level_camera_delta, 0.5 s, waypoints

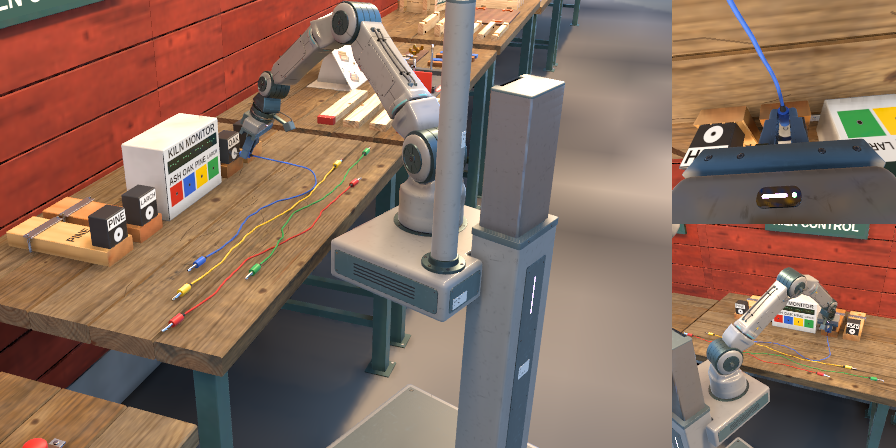R -251 788 2103, -39 91 14, -36 -1 -93, 14. Base. Camera 856, 0 43 90, 100 0 0

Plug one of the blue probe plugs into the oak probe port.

R472500512500500501486 B500500500
